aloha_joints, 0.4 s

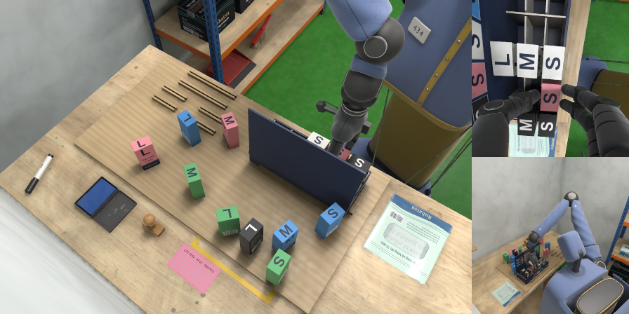R joints 133 13 -118 131 -50 21 8, 505 38 1029, 0 0 -100, -95 -30 0, 37, tips 0 -31 177, 15 29 178, -15 29 178. Torso joints 648. Base. Camera 1016 328 1916, -28 -43 -86, -80 60 -5
[2.328, 0.224, -2.060, 2.289, -0.880, 0.373, 0.137, 0.24, 0.000, -0.031, 0.177, 0.015, 0.029, 0.178, -0.015, 0.029, 0.178, 0.648, 0.000, 0.000, 0.000]

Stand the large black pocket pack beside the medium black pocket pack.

[2.331, 0.224, -2.057, 2.287, -0.881, 0.378, 0.137, 0.26, 0.000, -0.032, 0.177, 0.015, 0.030, 0.178, -0.015, 0.031, 0.178, 0.648, 0.000, 0.000, 0.000]
